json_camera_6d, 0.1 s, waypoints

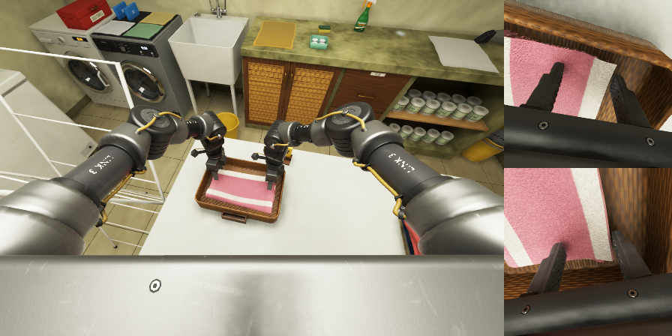R 85 63 845, -3 63 78, 20 -76 62, 55. L -159 21 872, -2 63 78, 20 -76 62, 55. Base. Head 0 58. Camera 791, 0 -53 -85
{"right": {"position": [0.085, 0.063, 0.845], "rotation": [-0.979, -0.173, 0.105, 0.200, -0.757, 0.623], "gripper": 0.055}, "left": {"position": [-0.159, 0.021, 0.872], "rotation": [-0.979, -0.172, 0.108, 0.202, -0.761, 0.617], "gripper": 0.055}, "base": [0.000, 0.000, 0.000], "head": [-0.001, 1.012]}

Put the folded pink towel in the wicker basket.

{"right": {"position": [0.087, 0.048, 0.839], "rotation": [-0.980, -0.171, 0.105, 0.200, -0.805, 0.558], "gripper": 0.055}, "left": {"position": [-0.158, 0.005, 0.866], "rotation": [-0.979, -0.173, 0.106, 0.203, -0.808, 0.554], "gripper": 0.055}, "base": [0.000, 0.000, 0.000], "head": [0.003, 1.012]}
